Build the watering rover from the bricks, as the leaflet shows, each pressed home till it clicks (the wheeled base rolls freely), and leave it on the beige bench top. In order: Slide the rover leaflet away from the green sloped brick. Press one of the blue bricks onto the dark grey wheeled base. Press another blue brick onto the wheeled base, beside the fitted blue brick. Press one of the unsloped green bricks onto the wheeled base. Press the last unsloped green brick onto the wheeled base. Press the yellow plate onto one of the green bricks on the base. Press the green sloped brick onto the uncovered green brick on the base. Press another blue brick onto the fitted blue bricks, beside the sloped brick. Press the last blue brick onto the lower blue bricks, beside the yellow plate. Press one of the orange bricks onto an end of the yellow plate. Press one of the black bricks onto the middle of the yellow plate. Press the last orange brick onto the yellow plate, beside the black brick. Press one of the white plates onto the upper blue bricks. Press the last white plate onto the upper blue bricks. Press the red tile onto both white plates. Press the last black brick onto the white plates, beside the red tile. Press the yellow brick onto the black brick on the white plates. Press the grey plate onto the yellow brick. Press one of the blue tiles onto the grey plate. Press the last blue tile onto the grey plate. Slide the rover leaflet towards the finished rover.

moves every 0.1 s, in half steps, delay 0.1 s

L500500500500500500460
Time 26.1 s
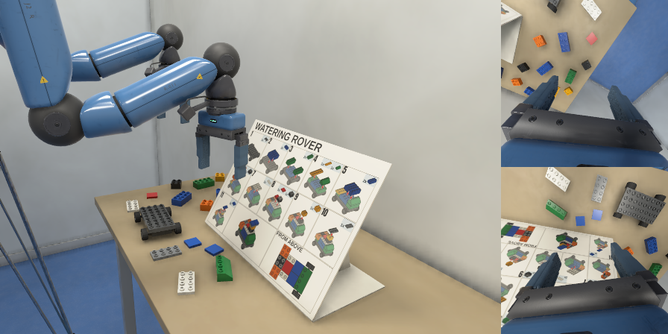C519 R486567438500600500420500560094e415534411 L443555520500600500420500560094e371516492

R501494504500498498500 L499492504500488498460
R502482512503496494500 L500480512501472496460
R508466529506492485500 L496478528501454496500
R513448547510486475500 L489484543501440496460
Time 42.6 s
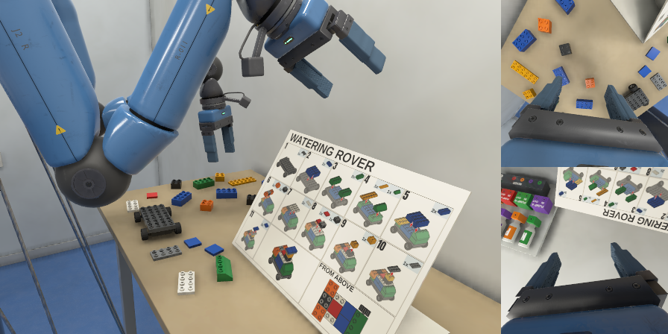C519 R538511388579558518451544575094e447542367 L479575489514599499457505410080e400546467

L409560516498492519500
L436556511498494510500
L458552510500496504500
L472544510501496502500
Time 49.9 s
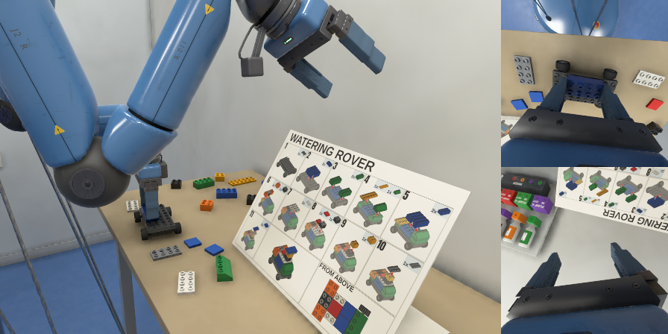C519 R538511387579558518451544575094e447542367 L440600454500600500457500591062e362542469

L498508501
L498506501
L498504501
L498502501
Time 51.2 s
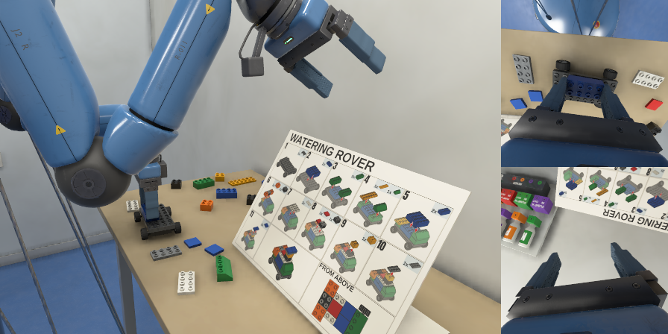C519 R538511388579558518451544575094e447542367 L440600455501600501457500590062e361542469

hold
hold
L498502501
L498498501
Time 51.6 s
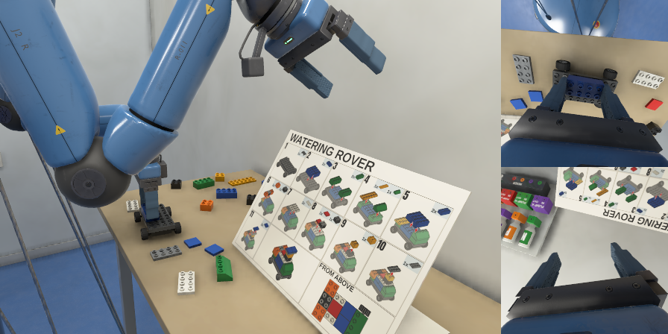C519 R538511387579558518451544575094e447542367 L440600455501600501457500590062e361542469

L498498501496500502500
hold
L500500500
L500502500
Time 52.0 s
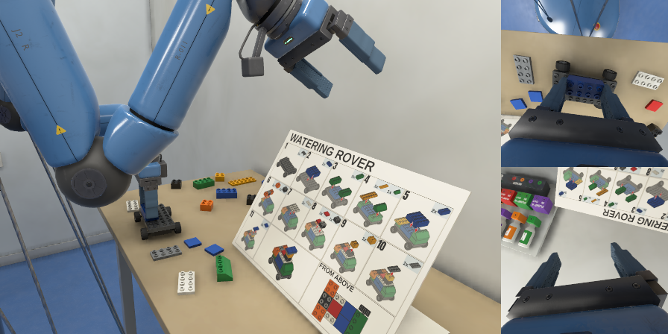C519 R538511388579558518451544575094e447542367 L440600455500600499457501590062e361542468

L500506500
L500508500
hold
L500508500498502501500
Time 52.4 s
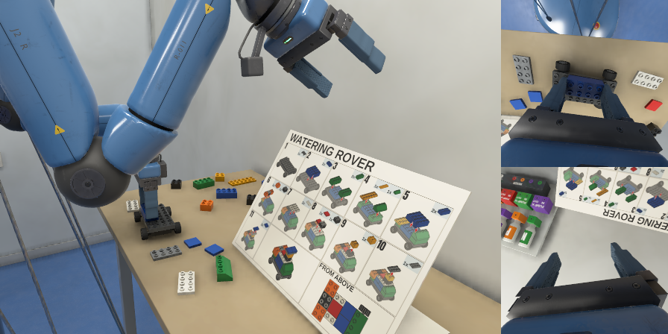C519 R538511387579558518451544575094e447542367 L440600455500600500457500590062e361542468

hold
L500508500498500501500
hold
hold
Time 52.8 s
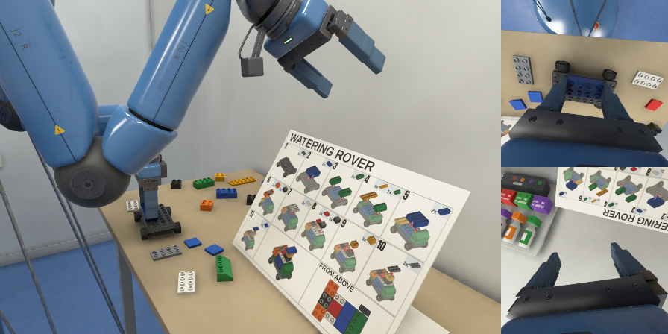C519 R538511387579558518451544575094e447542367 L440600455500600500457500590062e361542468

L500504500
L500500500
L500496500
L500494500
hold
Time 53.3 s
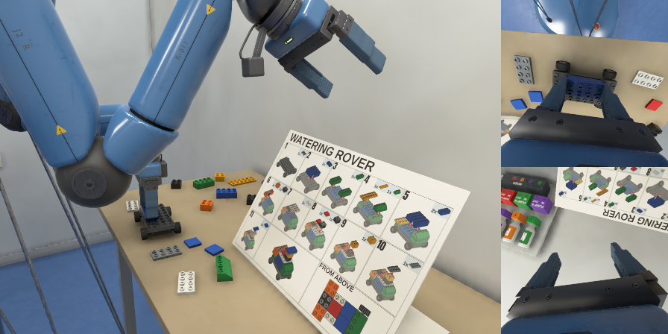C519 R538511388579558518451544575094e447542367 L440600455499600499457501590062e361542468

hold
hold
hold
L501500502
L501500502502500499500
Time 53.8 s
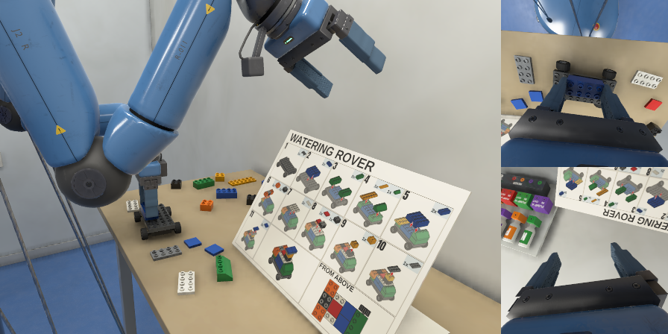C519 R538511388579558518451544575094e447542367 L440599455499600499457501590062e361542468

L500504500
L500506500
L500506500
L500504500
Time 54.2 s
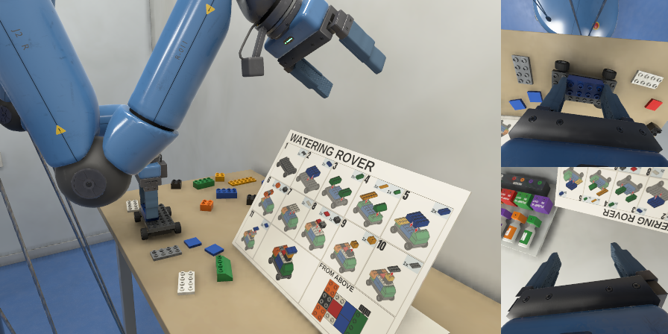C519 R538511388579558518451544575094e447542367 L440600455500600500457500590062e361542468

L500504500
hold
hold
hold
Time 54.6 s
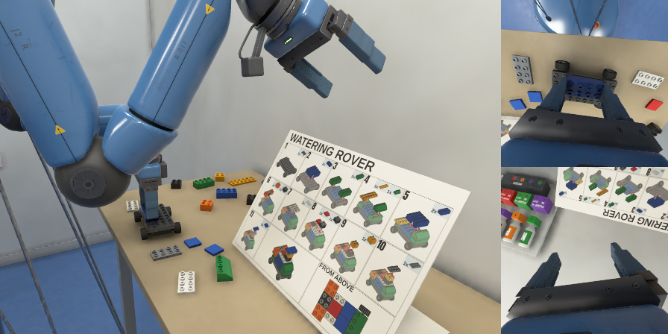C519 R538511387579558518451544575094e447542367 L440600455500600500457500590062e361542468

L500510500
L500516500
L498520501
L499524503
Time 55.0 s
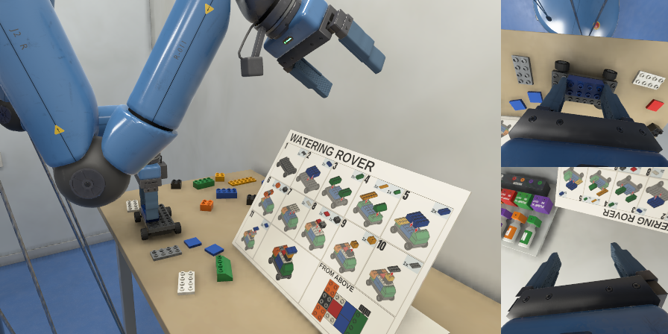C519 R538511387579558518451544575094e447542367 L440601455500600500457500590062e361542468

L499524503
L499526503
hold
hold
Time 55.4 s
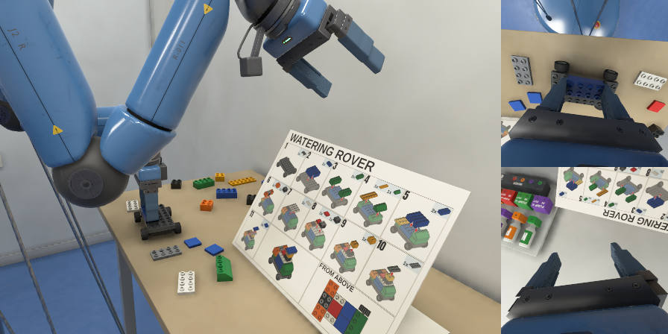C519 R538511387580558518451544575094e447542367 L440602455501600500457500590063e361542468

hold
hold
L497510504
L497500504501500502510
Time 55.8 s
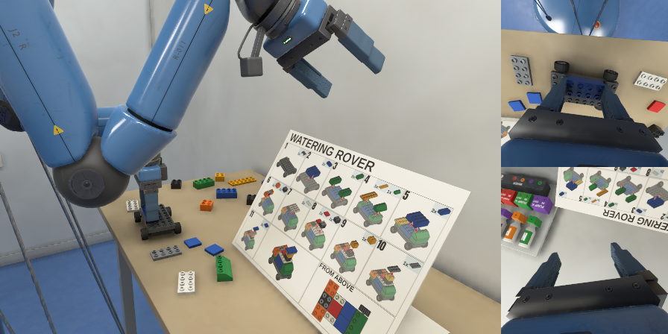C519 R538511387579558518451544575094e447542367 L440602455500600500457500590062e361542468

L498498501
hold
hold
hold
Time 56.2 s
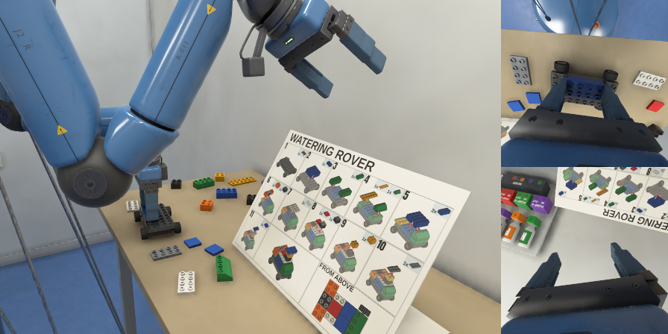C519 R538511388579558518451544575094e447542367 L440602455500600500457500590066e361542469

hold
L501498502
L501484502
L505472504500498500507
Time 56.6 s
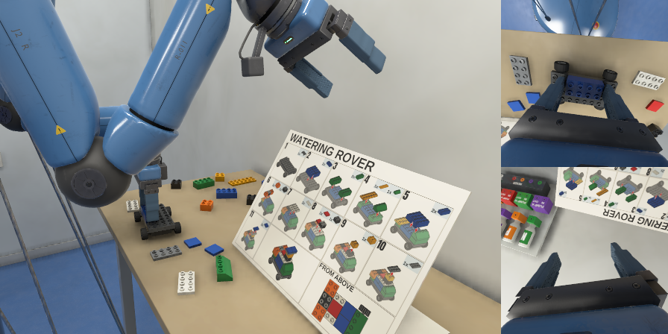C519 R538511388579558518451544575094e447542367 L440601455500600500457500590072e361542468

L515468515499488498500
L527470531500478500500
L546482555500464500500
L565496572500452500500
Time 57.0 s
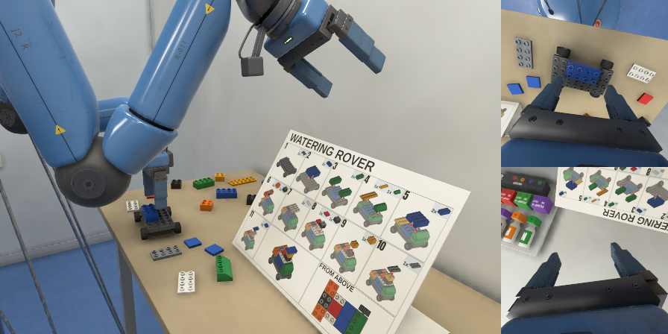C519 R538511388579558518451544575094e447542367 L444594460500600500446500584079e364543466

L575500585500444500500
L583500595503438501500
L585500598503434501500
L586500597502434499500
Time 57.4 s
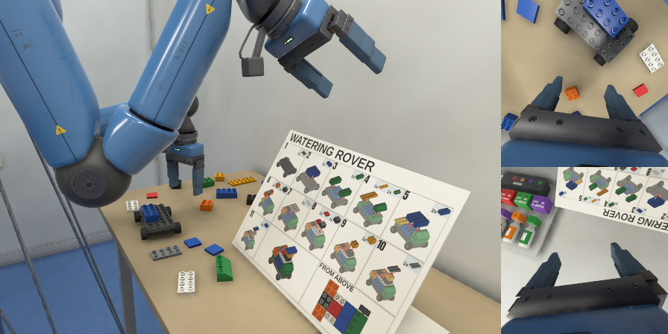C519 R538511388579558518451544575094e447542367 L461594480500600500415500553079e381546462

L582500593502438499500
L576500587502442499500
L565500574502450499500
L553502558500460500500
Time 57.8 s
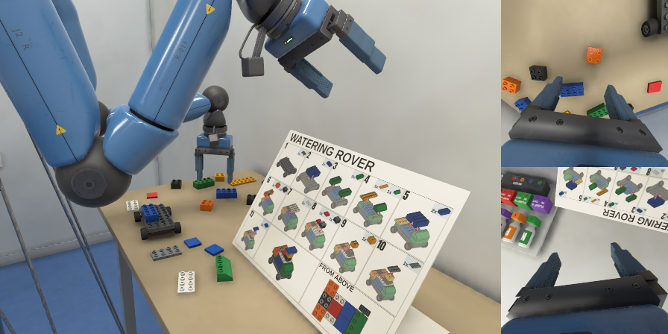C519 R538511388579558518451544575094e447542367 L479594500500600500400500509079e403545469

L536514540500472500500
L523526527502482499500
L511528512
L504520503
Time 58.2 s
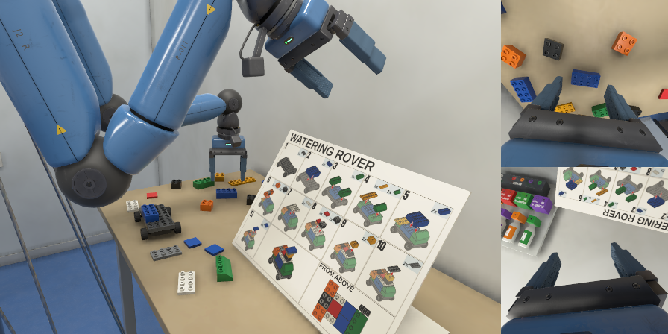C519 R538511388579558518451544575094e447542367 L486598508499600500401499490079e413543475

L500510500
hold
hold
hold
L496518500499496498500
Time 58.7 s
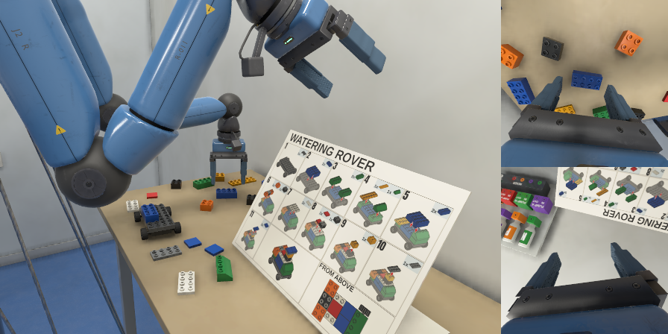C519 R538511388579558518451544575094e447542367 L486600508500600500401500490079e414542475

L491536500
L492540502500498500500
L496532502
L500522500
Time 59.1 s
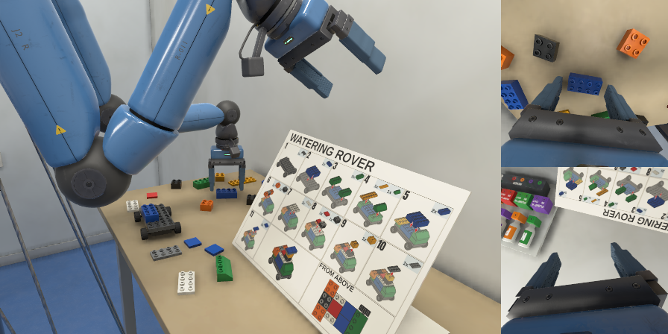C519 R538511388579558518451544575094e447542367 L485607508500600500401500488079e412543475

L500514500
hold
hold
L500498500500498500460
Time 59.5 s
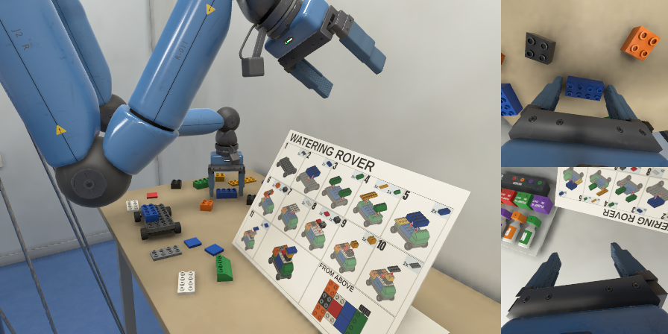C519 R538511388579558518451544575094e447542367 L485610509500600500401500488079e413543475

L500500500500498500460
L500500500500500500460
hold
L500498500500500500460
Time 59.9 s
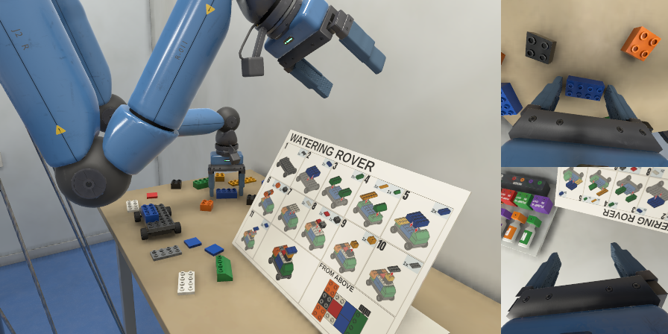C519 R538511388579558518451544575094e447542367 L485610509500600500401500487077e413543475

L499498498500500500460
L499500498500500500490
L500500500500500500490
L500500500500500500490
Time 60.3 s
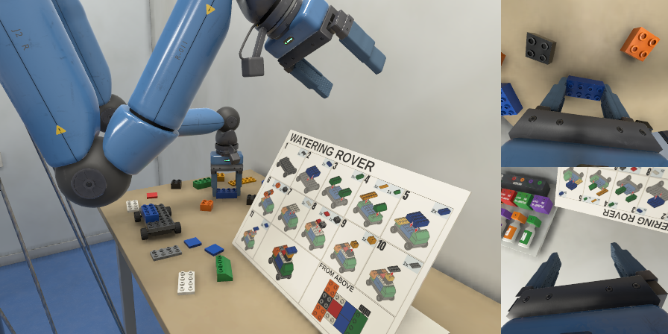C519 R538511388579558518451544575094e447542367 L485610508500600500401500487062e413543475

hold
L500500500
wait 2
L498486496500504500500
L494470492500510500500
L482450478500526500500
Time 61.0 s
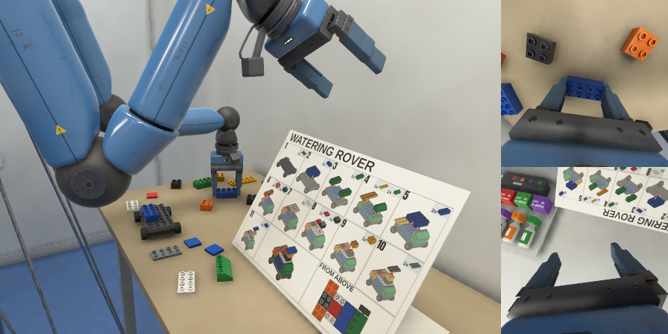C519 R538511388579558518451544575094e447542367 L485609508500600500401500488062e412543475

L472436463500542500500
L456440442500548500500
L444452426500550500500
L435470414501552502500
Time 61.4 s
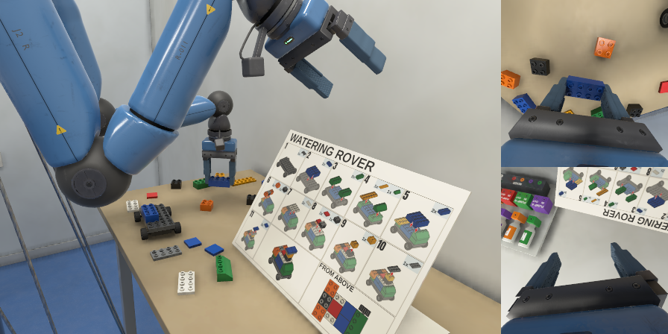C519 R538511388579558518451544575094e447542367 L479597500501600500401501516062e404545470

L432486407499554503500
L429496406498552501500
L430500408498552501500
L435502414498552501500
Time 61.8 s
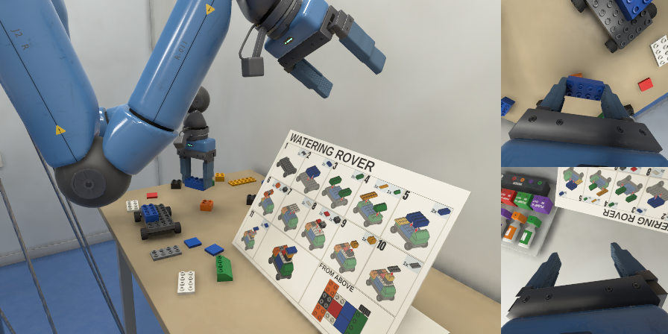C519 R538511388579558518451544575094e447542367 L464592480501600501415500553062e386546463

L442502422498552501500
L452502437500548500500
L461502450500542500500
L474502466498532501500
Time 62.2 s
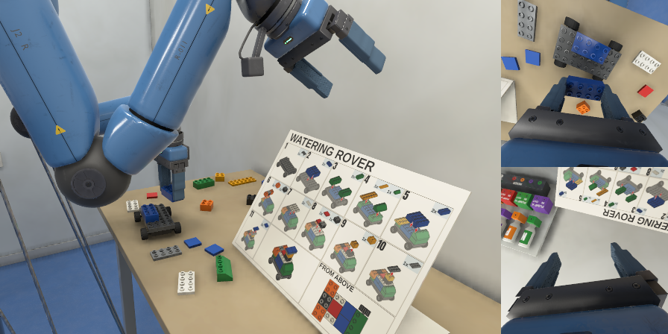C519 R538511388579558518451544575094e447542367 L451592463501600501442500581062e372545464

L484502479498522501500
L494506488
L498512496
hold
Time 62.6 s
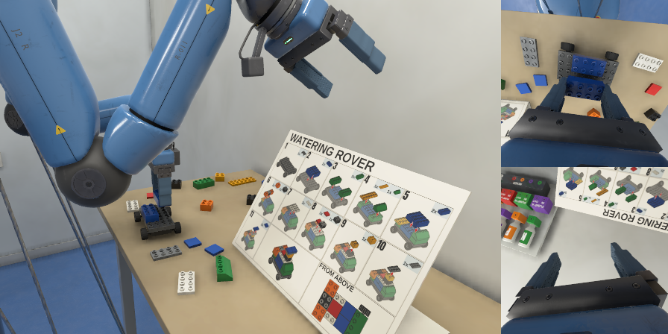C519 R538511388579558518451544575094e447542367 L447593458501600500457500590062e368544466

hold
hold
L498506501501500502500
L499512503
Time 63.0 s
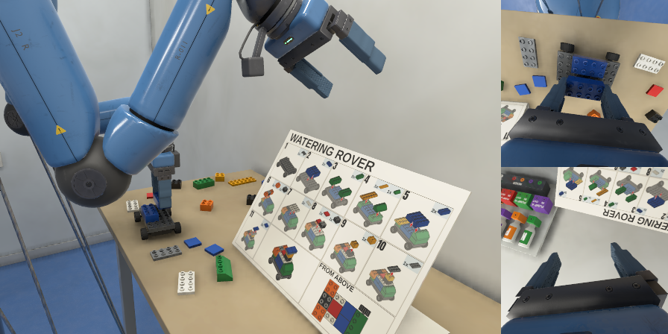C519 R538511388579558518451544575094e447542367 L447594458501600500457500590062e368544466

L501520502
L501526502
L498522501
L497514499
